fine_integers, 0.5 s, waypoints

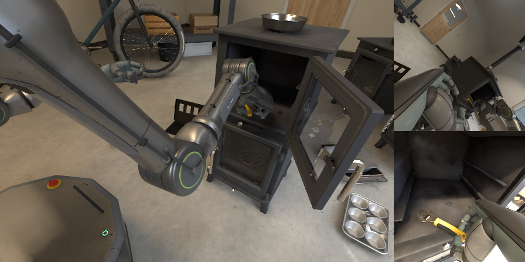R 732 -347 504, 19 25 -95, 78 -63 -1, 6, tips 22 36 129, 22 66 130, 8 53 75, -12 51 66, -26 50 61. L 580 72 602, 0 -100 0, -100 0 1, 19, tips 20 -30 128, 20 -82 130, 7 -51 88, -12 -48 78, -26 -47 71. Camera 56 -580 921, 66 46 -59, 59 -81 3
73218,-34744,50447,-26839,-12735,-4265,630,2239,3572,12893,2194,6629,12990,766,5334,7476,-1235,5135,6642,-2628,4993,6074,58048,7192,60241,12133,-12056,12048,1922,2018,-2965,12805,2025,-8195,12952,748,-5139,8811,-1180,-4775,7847,-2574,-4675,7067

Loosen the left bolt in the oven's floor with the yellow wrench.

73823,-35158,50533,-26595,-13134,-4235,0,2341,6230,11357,2682,4493,11404,768,5339,7472,-1261,5176,6606,-2543,4911,6136,58070,7173,60235,12133,-12056,12045,1960,2004,-2958,12805,1993,-8178,12933,749,-5139,8786,-1188,-4753,7774,-2552,-4662,6993
